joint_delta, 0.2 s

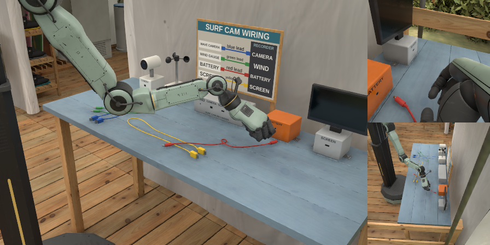R joints 23 26 77 -16 -61 62, 737 -301 857, 43 12 -89, 28 -96 0, 10, tips 22 36 129, 23 77 131, 8 52 89, -14 48 80. Torso joints 652. Base. Camera -115 -1258 1491, 44 80 -42, 88 -48 0

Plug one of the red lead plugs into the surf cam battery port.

R497498498492510527501t500500501i500500500m499500499r500500500 B500500500
